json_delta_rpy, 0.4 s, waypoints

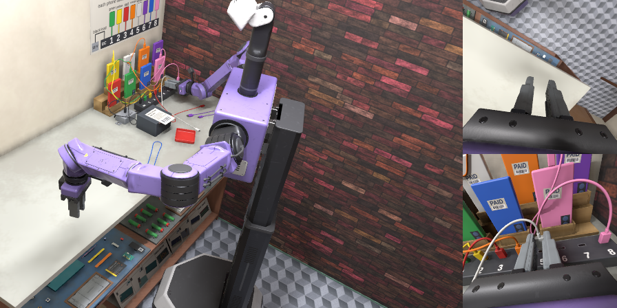R 476 -667 75, 92 -32 -21, -32 -95 0, 15. L 451 420 200, 0 0 -100, 0 100 0, 24. Base. Camera 5 1332 1215, 3 -80 -59, -97 -17 18

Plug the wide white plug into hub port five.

{"right": {"position": {"x": 5.8, "y": 0.8, "z": -0.6}, "rotation": {"roll": 0.1, "pitch": 0.0, "yaw": 0.0}, "grip": 0.00}, "left": {"position": {"x": -0.7, "y": 0.1, "z": 0.3}}}
